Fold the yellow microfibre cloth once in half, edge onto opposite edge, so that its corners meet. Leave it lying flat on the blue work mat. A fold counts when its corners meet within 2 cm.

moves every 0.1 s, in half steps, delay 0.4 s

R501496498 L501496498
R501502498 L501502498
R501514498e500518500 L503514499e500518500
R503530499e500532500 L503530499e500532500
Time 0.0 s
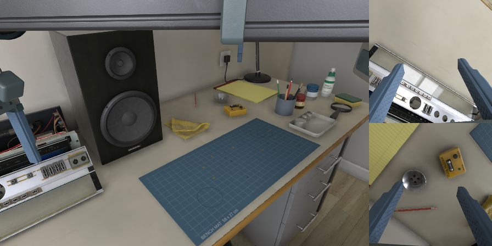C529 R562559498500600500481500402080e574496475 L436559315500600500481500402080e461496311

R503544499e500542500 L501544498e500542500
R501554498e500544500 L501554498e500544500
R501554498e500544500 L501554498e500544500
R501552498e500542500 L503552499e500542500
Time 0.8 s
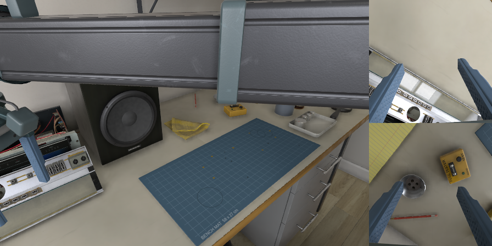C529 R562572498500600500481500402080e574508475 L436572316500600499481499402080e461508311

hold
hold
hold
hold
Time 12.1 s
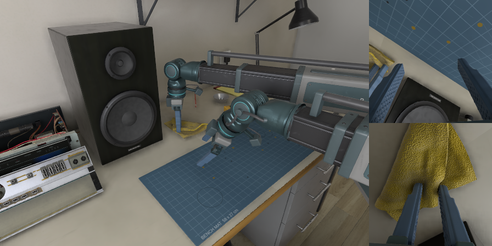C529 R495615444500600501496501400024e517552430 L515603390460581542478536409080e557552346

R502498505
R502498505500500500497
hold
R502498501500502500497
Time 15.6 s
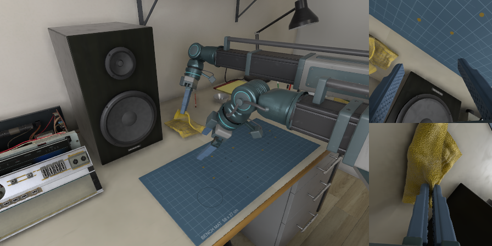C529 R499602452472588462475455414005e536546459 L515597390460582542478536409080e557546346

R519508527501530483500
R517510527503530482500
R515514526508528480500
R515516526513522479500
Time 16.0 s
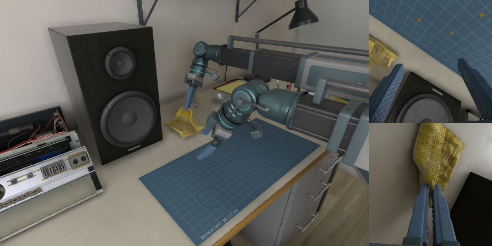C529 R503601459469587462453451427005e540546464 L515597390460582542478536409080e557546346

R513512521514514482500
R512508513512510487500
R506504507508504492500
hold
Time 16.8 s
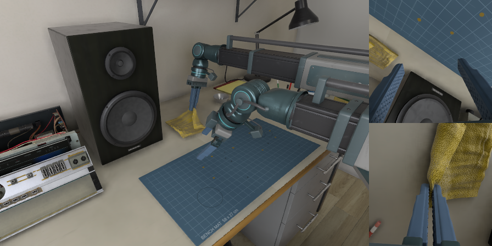C529 R509606469481596480421473445005e538546463 L515597390460582542478536409080e557546346

R503518499e502522501 L501520498e500522500
R501526498e502528501 L501526498e500528500
R501520498e501524498 L501520498e500524500
hold
hold
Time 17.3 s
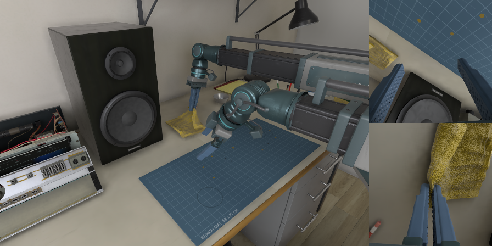C529 R509607470482596480421474444005e538547464 L515598390460582542478536409080e557547346

R506498500503500497500
R511502505507500494500
R512504507510500491500
R512504507510500491511
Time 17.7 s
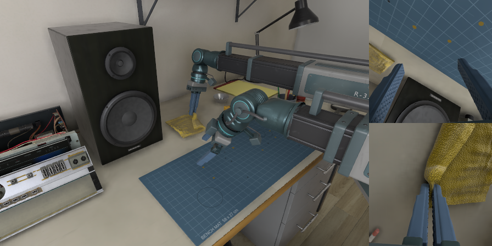C529 R509612470482596480421474444005e538551464 L515603390460582542478536409080e557551346

R509502504510500491500
R507502503509500493521
R511500505509500493500
R514500508509500493524
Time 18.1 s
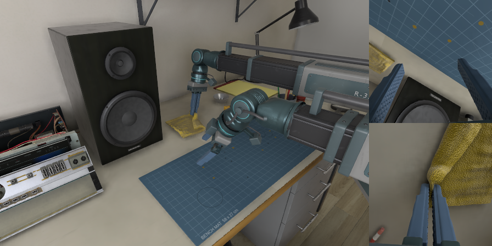C529 R511613471486598484420479443005e537551462 L515603390460582542478536409080e557551346

R517500511509500493500
R521498513508500492500
R524498514508500492500
R526498515507500494500
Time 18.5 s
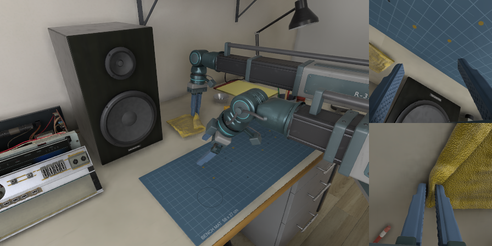C529 R513614472492599491419488442020e536551460 L515603390460582542478536409080e557551346

R524498514506500496500
R521498513506500496500
R512496507
hold
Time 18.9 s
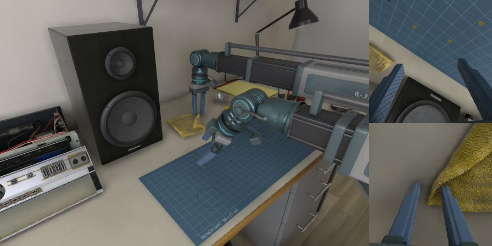C529 R517614475498600497419496442030e537551459 L515603390460582542478536409080e557551346

hold
hold
hold
hold
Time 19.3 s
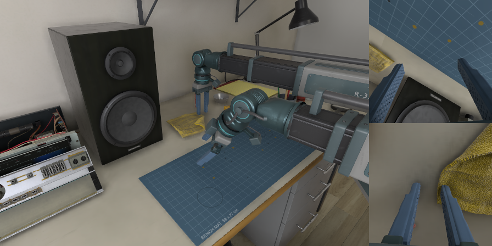C529 R521614478500600501419501442030e539551459 L515603390460582542478536409080e557551346

R502496496
hold
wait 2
R501492498 L501494498
R501478498e500482500 L501480498e500482500
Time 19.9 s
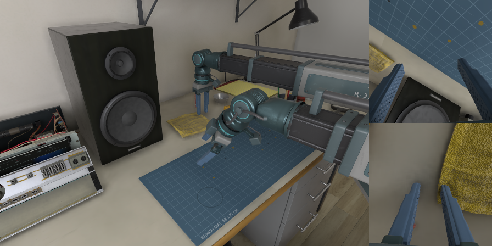C529 R521614478500600501419501442030e539551459 L515603390460582542478536409080e557551346

R501462498e500466500 L501462498e500466500
R503452499e500458500 L503454497e501458498
R503454499e500458500 L503454497e500458500
R501464498e500468500 L501466498e500468500
L501484498
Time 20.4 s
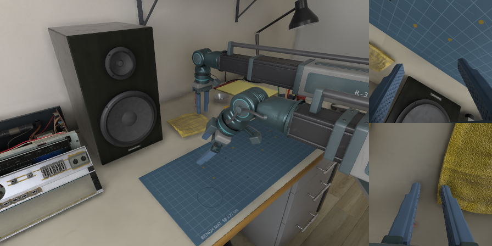C529 R521613478500600500419501442030e539550459 L515602390460582542478536409080e557550346

hold
hold
hold
hold
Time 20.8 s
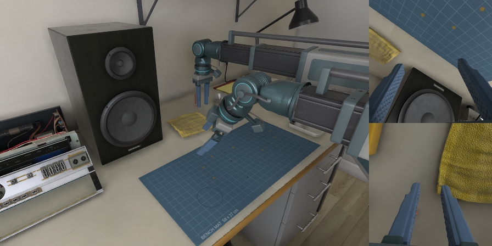C529 R521605478500600501419501442030e539541459 L515593390460582542478536409080e557541346

R503496493500506500500
R504496484500512500500
R507496473500520500500
R510496465500528500500
R510496459500534500500
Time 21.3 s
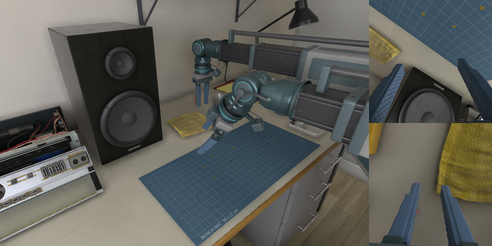C529 R521604478500600500419501442030e539541459 L515592390460582542478536409080e557541346

R510496459500536500500
R510496459500536500500
R510496459500536500500
R511496457500536500500
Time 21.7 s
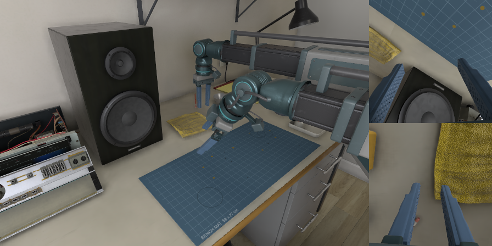C529 R522604473501600500411501454030e540541455 L515592390460582542478536409080e557541346

R509496456500534500500
R509496456500534500500
R510496459500536500500
R510496459500536500500
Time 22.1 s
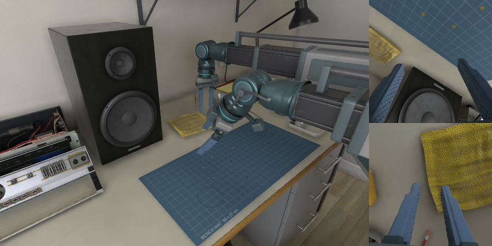C529 R524604464501600500402501481030e543541446 L515592390460582542478536409080e557541346

R509496463500532500500
R508496471500524500500
R505496483500514500500
R504496491500506500500
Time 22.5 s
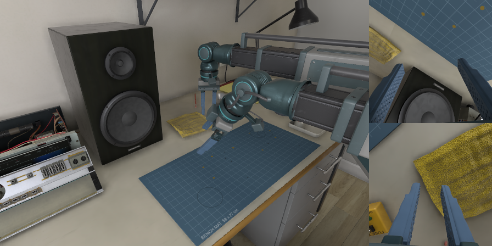C529 R526604455501600500400501508030e545541438 L515592390460582542478536409080e557541346

R502496496
hold
hold
R504496502500502500503
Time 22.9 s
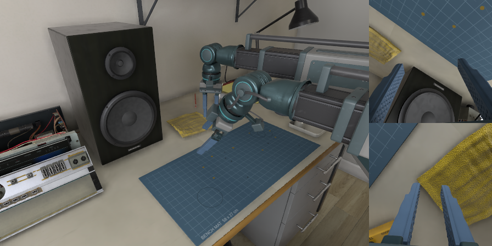C529 R527604448501600500403501526030e547541432 L515592390460582542478536409080e557541346

R507496505500504500500
R507496505500506500500
R507496505500506500500
hold
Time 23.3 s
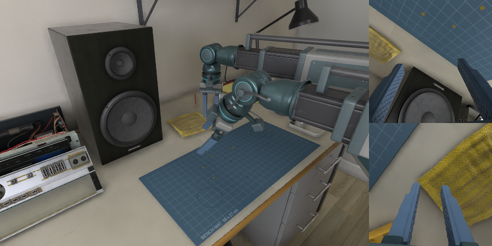C529 R527604448501600500404501527030e547541432 L515592390460582542478536409080e557541346

hold
hold
hold
hold
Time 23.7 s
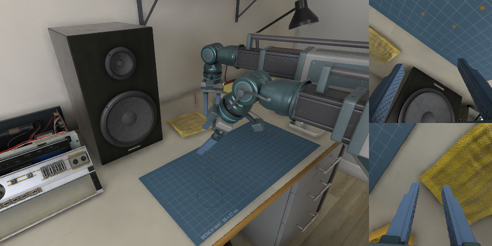C529 R528604450501600500405501531033e548541433 L515592390460582542478536409080e557541346

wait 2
R503498499
L501500498
R501500498
R501502498 L500502500
R501502498 L501502498
R501502498 L503502499
R501502498 L503504499
R501504498 L501504498
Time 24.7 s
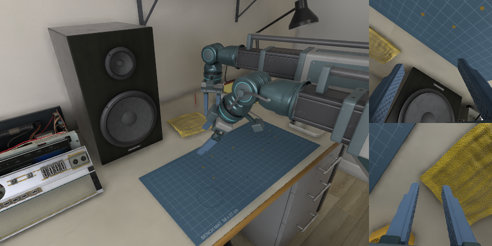C529 R529604450501600500405501531033e548541434 L515593390460582542478536409080e557541346

R500504500 L501504498
R503504499 L501506498
R503506499 L503506499
R501506498 L501506498
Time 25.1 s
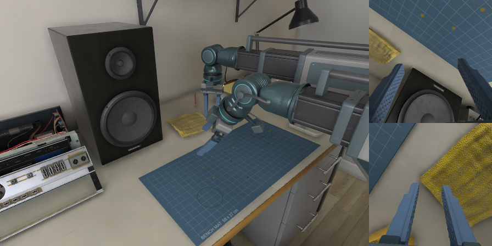C529 R529605450501600500405501531033e548542433 L515594390460582542478536409080e557542346

R501506498 L501506498
R501506498 L501506498
R501506498 L503508499
R501508498 L503508499
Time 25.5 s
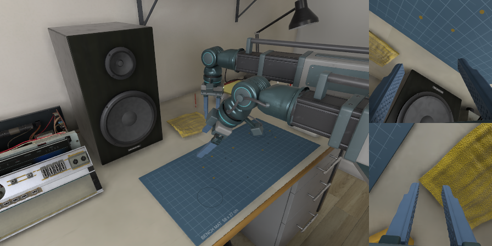C529 R529607450501600500405501531033e548544434 L515595390460582542478536409080e557544346

R503508499 L501508498
R503506499 L501508498
R501506498 L501508498
R500508500 L501508498
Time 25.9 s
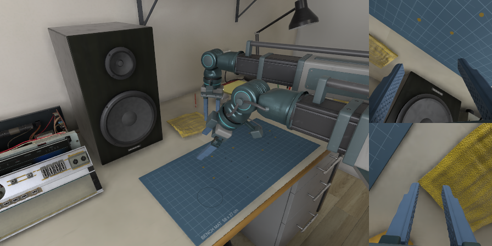C529 R528609450501600500405501531033e548546434 L515597390460582542478536409080e557546346

R500508500 L501508498
R501506498 L503508499
R501506498 L503508499
R501506498 L501508498
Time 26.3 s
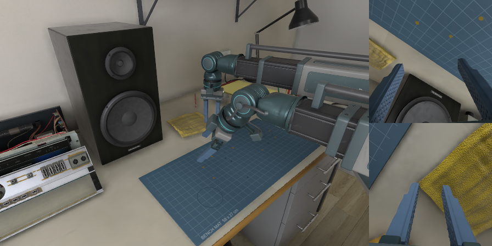C529 R529611450501600500405501531033e548548434 L515600390460582542478536409080e557548346

R503508499 L501508498
R503506499 L501506498
R501506498 L500506500
R501506498 L500506500
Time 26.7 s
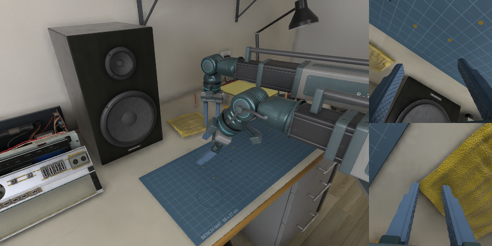C529 R528614450501600500405501531033e548551434 L515602390460582542478536409080e557551346

R501496498e500498500 L501496498e501498498
hold
hold
hold
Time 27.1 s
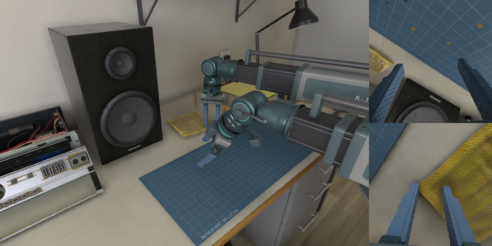C529 R529616450501600500405501531033e548553434 L515604390460581542478536409080e557553346

hold
R500496500500500500497
R498496499
R496496500
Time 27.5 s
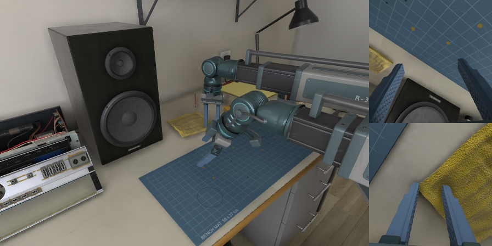C529 R529615450500600500405500531033e548553433 L515604390460582542478536409080e557553346

hold
R497496501499500497497
R496496500
R496498500500500500497
R496498500
R496498500500500500497
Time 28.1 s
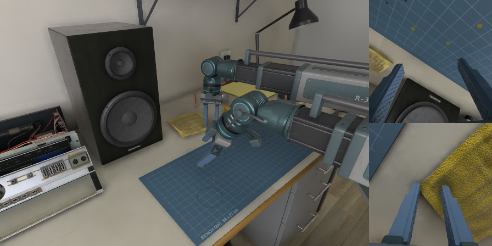C529 R528615450500600500405500531030e548553434 L515604390460582542478536409080e557553346

R496498500
R496498500500500500497
R496498500
R496498500500500500497
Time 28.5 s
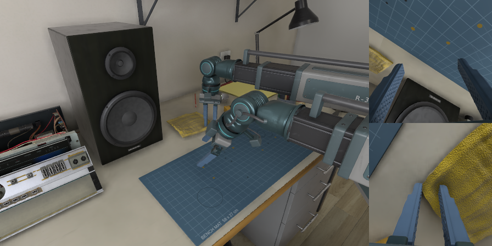C529 R527615450501600500405501531024e546553434 L515604390460582542478536409080e557553346

hold
R496498500500500500497
hold
R498498499500500500497
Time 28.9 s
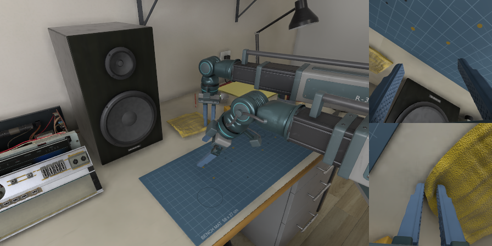C529 R526615450501600500405501531018e546553435 L515604390460582542478536409080e557553346

hold
R501496498500500500497
hold
hold
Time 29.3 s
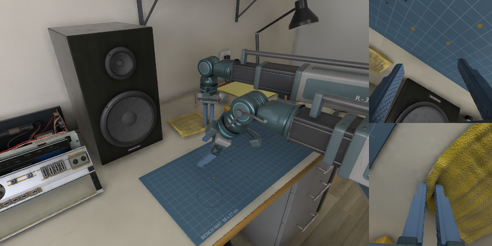C529 R525615451501600500405501531012e545553435 L515604390460582542478536409080e557553346

hold
R501488498e498490499 L503488499e500490500
R501474498500500500508e498476499 L503474499e500476500
R501464498e498468499 L501464498e500468500
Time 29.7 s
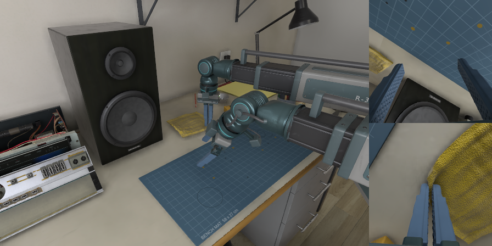C529 R525615451501600500405501531004e545553435 L515604390460582542478536409080e557553346

R501468498e498472499 L501468498e499472502
hold
hold
R500498500
hold
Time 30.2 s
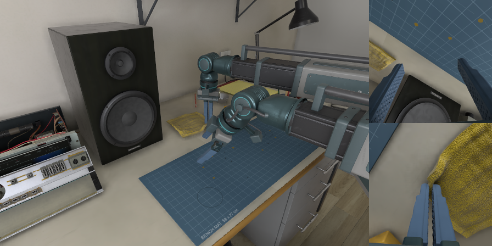C529 R525611451501600500405501531005e545548435 L515600390460582542478536409080e558548346

hold
hold
hold
R503496497499500502500 L498496510
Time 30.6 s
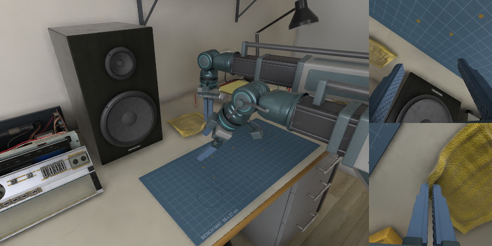C529 R525610451501600500405501531005e545547435 L515598390460582542478536409080e558547346

R506496496497500503500 L495498524497502501500
R505496498493500506500 L491502544494504500500
R505494498490500509500 L488508560491506496500
R505494498489500511500 L487518568485508489500
R505492498487500512500 L488526566478508485500
R505492498487500512500 L492528557475506481500
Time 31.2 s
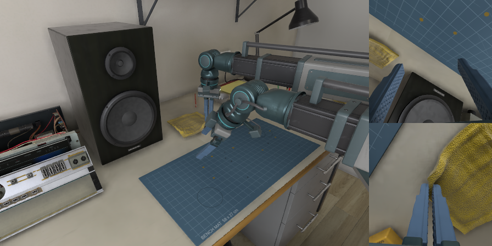C529 R526610451500600498405500531005e546547435 L514598393460582542477535409080e557547348

R505490498487500512500 L495524550476506479500
R504488495487500512500 L495520543478506480500
R504488495487500512500 L497516540476506479500
R506486496487500512500 L497514540476504479500
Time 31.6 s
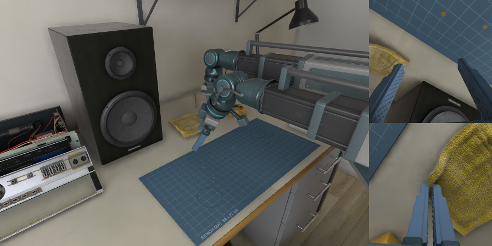C529 R526609450492599490405496531005e550546439 L511602407468589534475526407080e548546367

R508486497487500512500 L495508543478504480500
R512486496489500511500 L494504547480506481500
R516488493492500508500 L491500548483506482500
R516492492496500505500 L493498538489506489500
